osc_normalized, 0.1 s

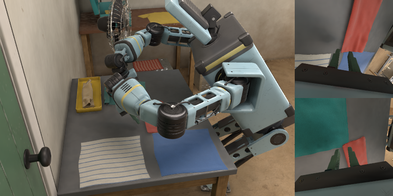R 505 16 824, -42 -10 -90, -88 -19 43, 24. L 464 232 825, -46 -9 -89, -87 -19 46, 24. Base. Camera 382 1228 1554, 4 -85 -53, -100 -4 -2

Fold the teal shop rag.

[0.021, -0.056, 0.032, 0.018, -0.053, 0.003, 0.56, 0.028, -0.020, 0.036, -0.016, -0.059, 0.006, 0.56, 0.000, 0.000, 0.000]
